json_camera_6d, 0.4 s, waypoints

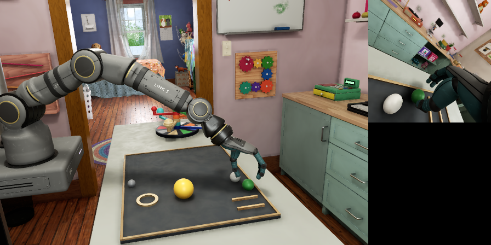R 174 138 772, 17 95 25, 92 -7 -39, 44, tips 13 11 105, 18 68 106, 3 67 106. Base. Camera 421, -5 -96 -29
{"arm": {"position": [0.174, 0.138, 0.772], "rotation": [0.355, -0.294, 0.888, 0.919, -0.068, -0.389], "gripper": 0.044, "thumb": [0.013, 0.011, 0.105], "index": [0.018, 0.068, 0.106], "middle": [0.003, 0.067, 0.106]}, "base": [0.000, 0.000, 0.000]}

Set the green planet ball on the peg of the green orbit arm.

{"arm": {"position": [0.175, 0.165, 0.781], "rotation": [0.355, -0.286, 0.890, 0.918, -0.074, -0.390], "gripper": 0.044, "thumb": [0.013, 0.011, 0.105], "index": [0.018, 0.068, 0.106], "middle": [0.003, 0.067, 0.106]}, "base": [0.000, 0.000, 0.000]}
